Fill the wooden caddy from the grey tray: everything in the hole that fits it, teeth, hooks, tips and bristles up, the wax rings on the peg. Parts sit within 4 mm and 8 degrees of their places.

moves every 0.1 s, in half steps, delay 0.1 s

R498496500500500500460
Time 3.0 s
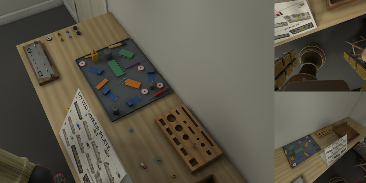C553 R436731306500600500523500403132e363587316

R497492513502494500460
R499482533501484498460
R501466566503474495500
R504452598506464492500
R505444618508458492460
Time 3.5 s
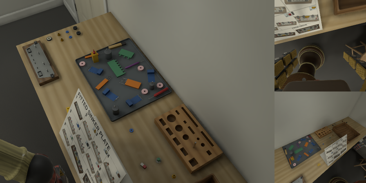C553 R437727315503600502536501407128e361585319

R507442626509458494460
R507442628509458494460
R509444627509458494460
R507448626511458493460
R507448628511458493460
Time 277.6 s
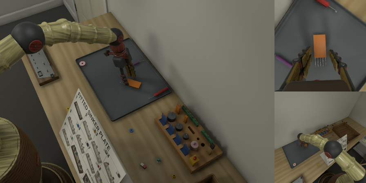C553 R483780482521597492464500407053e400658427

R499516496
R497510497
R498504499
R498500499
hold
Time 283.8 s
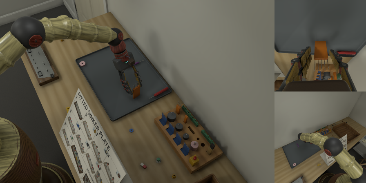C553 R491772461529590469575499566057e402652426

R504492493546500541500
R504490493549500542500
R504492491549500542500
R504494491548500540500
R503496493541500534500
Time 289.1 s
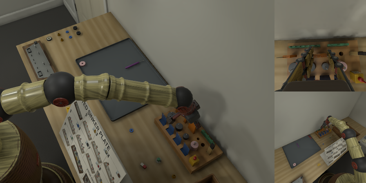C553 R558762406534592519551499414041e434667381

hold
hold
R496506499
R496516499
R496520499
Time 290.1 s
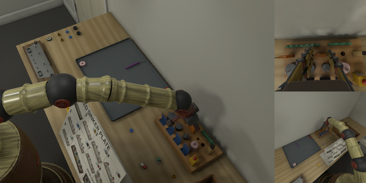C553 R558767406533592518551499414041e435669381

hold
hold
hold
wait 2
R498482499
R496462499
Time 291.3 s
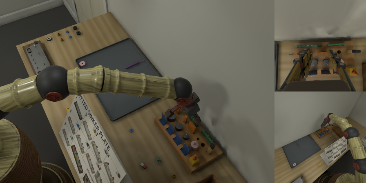C553 R555748407533593518551499414050e431660381

R418458570494500512500
R410486589494500512500
R414502598494500512500
R417512602494500510500
R421518603494500510500
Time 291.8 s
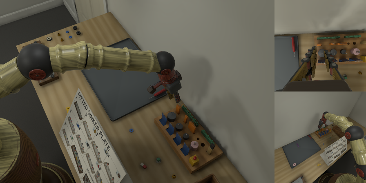C553 R535741427526596514551499414022e419646390

R424522604496500509500
R426524604496500511500
R429528603496500511500
R431530602496500509500
R433534602496500509500
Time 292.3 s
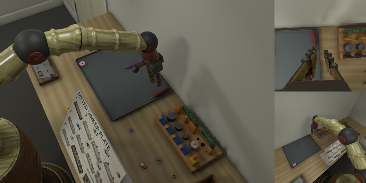C553 R516748454518598509550499414022e413645404

R434536604498500509500
R438538603498500509500
R438538603496500509500
R440542602496500509500
R442546604498500509500
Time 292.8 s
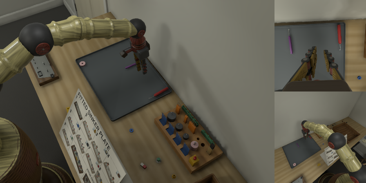C553 R500759482510599505550499414022e411653419

R448550603498500509500
R451552600497500507500
R461556589496500507500
R470554575497500507500
R485546549499500506500
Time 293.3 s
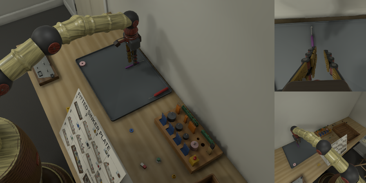C553 R488773507503600500550499413022e410671437

R494528526501500504500
R499510506
hold
hold
hold
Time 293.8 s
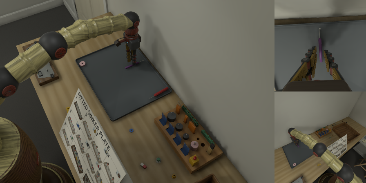C553 R487779513500600500550500413022e412683442

R500504498
R502514500
R501522498
R500522498
R497518497
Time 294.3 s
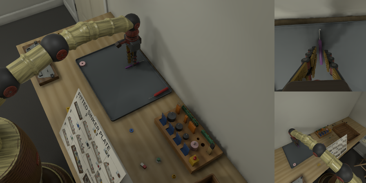C553 R487783513500600500550500413022e412686442

R497512497
R497504497
hold
hold
R497496497500500500478
hold
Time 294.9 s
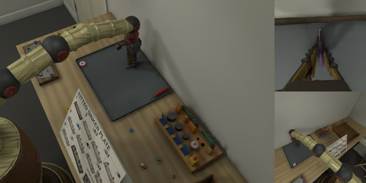C553 R488786513501600500550500413022e413688443

hold
hold
hold
hold
hold
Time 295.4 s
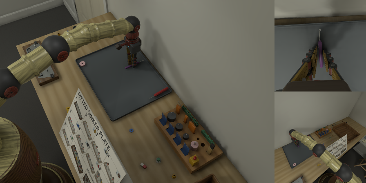C553 R488786513500600500550500413016e413688443

hold
hold
hold
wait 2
R498486492500508500500
R499476488500518500500
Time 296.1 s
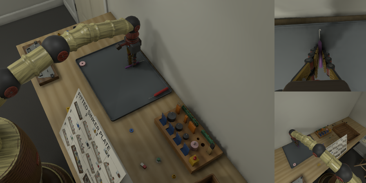C553 R488786513500600500550500413010e413688443

R504466472502542500500
R510466457502568500500
R517474441500586500500
R518484434500594502500
R518498434500596502500
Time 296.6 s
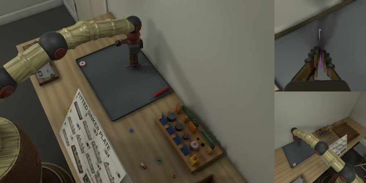C553 R490780506501600501508501400010e413679438

R517508441500592500500
R511514458498574500500
R504516474498554500500
R502506489500528500500
R499498494
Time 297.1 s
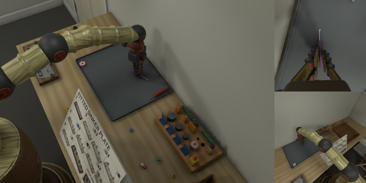C553 R494783494500600500441500419010e416676432

hold
hold
R497496497500500500500
hold
R497500497
R497506497
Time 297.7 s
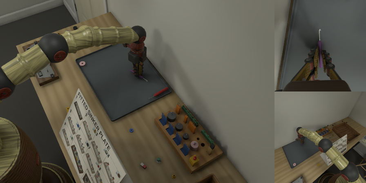C553 R494783493500600500437500422010e416675432

R497512497
R500512498
R500506498500500500510
R497500497500500500509
hold
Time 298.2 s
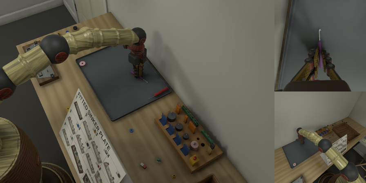C553 R494786493500600500437500422010e417677432

hold
hold
hold
hold
hold
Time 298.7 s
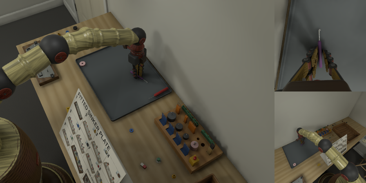C553 R494786493500600500437500422018e417677432

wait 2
R498490499500496500500
R498480499502488500503
R500468498502468501500
R499466496502444501500
R499472496505424503500
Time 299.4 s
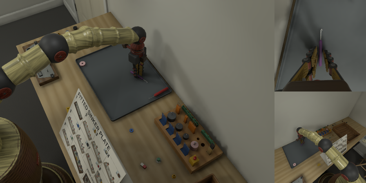C553 R494783493499600501446500416019e416675432

R499482496507412503500
R499486496507406503500
R499486496509404502500
R499486496509404502500
R499488496511404502500
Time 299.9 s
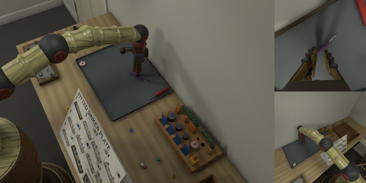C553 R495779493496600504519505402022e417674430

R499490496510404500500
R501488494512404499500
R501488494514404499500
R503490493514406499500
R503494493516406496500
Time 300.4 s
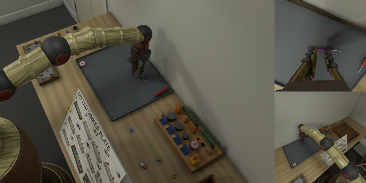C553 R495777492491599508586512451022e419675428

R501496494516406496500
R501496494517406494500
R501498496519406494500
R501500496519406494500
R499502494519412494500
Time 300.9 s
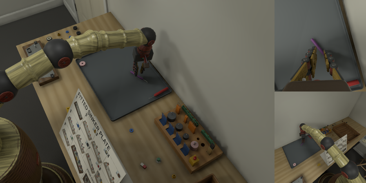C553 R496777492486598512594509533022e421678427

R499502496515430494500
R497500497511452495500
R496498499505474497500
hold
hold
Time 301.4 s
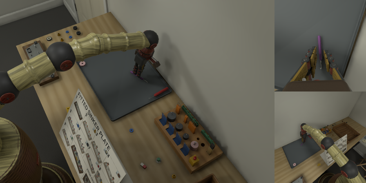C553 R497778491483598514564499577022e423680426

R497496497
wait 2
R497496495
hold
R497494495
hold
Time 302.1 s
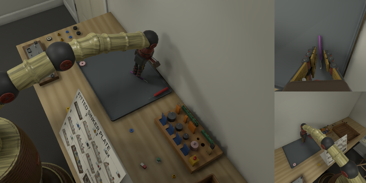C553 R496778491483598514563499577022e423679426

hold
hold
R500506498500498500500
R500514498500496500500
R498524499
R498522499502498500500
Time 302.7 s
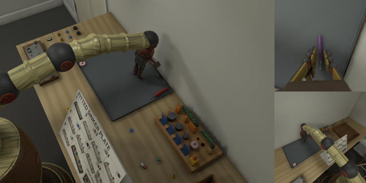C553 R497780491483598514562500578022e423681426

R495520497
R497514497
hold
hold
R498498499
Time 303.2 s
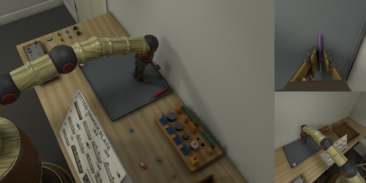C553 R497785491483597514562499579022e424684426

R497498497500500500478
hold
hold
hold
hold
R498496499
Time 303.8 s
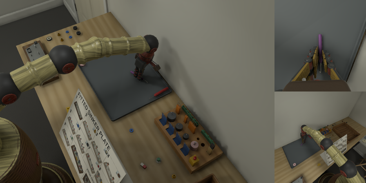C553 R497785491483598514562500579011e424684426

hold
hold
hold
hold
R495486495496500499500
R492478492487500497500
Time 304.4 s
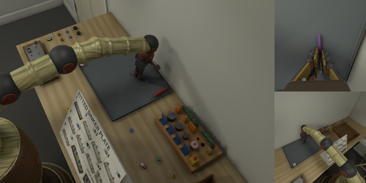C553 R497785491483598514562500579010e424684426

R482468486468500493500
R475468479450502489500
R470470476438504482500
R471472472432504475500
R477470471433504466500
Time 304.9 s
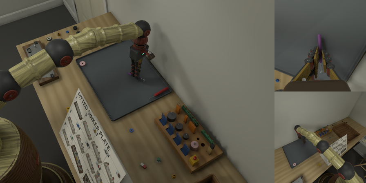C553 R492778487493597479564521574010e418685435

R483468471437502457500
R494470473441500450500
R505474476444498445500
R518482481451496440500
R527490485456492436500
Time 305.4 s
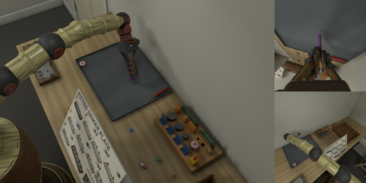C553 R491772482527571435576527560010e407691450

R532494488464486432500
R533498490470484431500
R526500496479484443500
R518502496485486460500
R508498498493492477500
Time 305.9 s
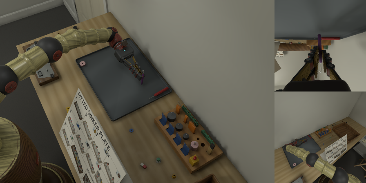C553 R499772481561528426577501564010e400703456

R501498496498496490500
hold
hold
R499502494
R499508494
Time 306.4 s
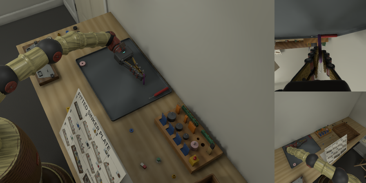C553 R500772480565523427575497566010e399705457

R499512494
R499510496500500500516
hold
hold
hold
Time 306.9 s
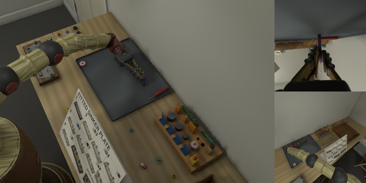C553 R500775480564522427575498566010e400708457

hold
hold
hold
hold
R497496497502500501500
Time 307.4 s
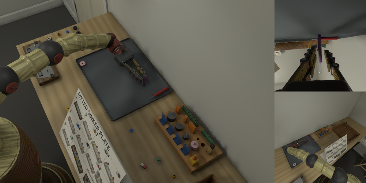C553 R500775480564523427575498566026e400708457

R499494494508500506500
R500490492515500513500
R504488489526500523500
R504488489534500531500
R506488488539500536500
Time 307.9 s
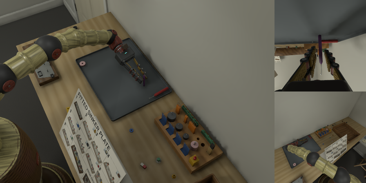C553 R501775479561539431575498566026e401699454

R506490488539500536500
R504490491534500531500
R503490493526500523474
R501494496
R499496496505500505500
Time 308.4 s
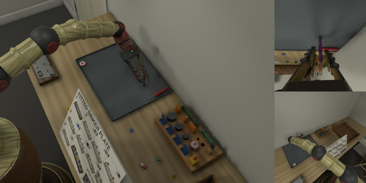C553 R502773477548570446575499566026e404679445

hold
hold
hold
hold
hold
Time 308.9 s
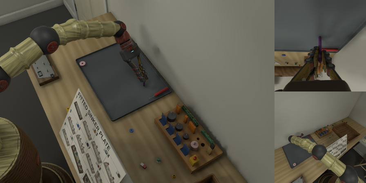C553 R502773477547571447576499566010e405678444

hold
hold
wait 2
R497486495504506499500
R496474491510514498500
R497458478523532495500
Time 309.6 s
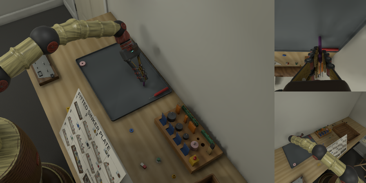C553 R502772477546571447577498564010e405677444

R500450463535552492500
R508450447543570490500
R516456437547578489500
R522462429547582489500
R528462426545586490500
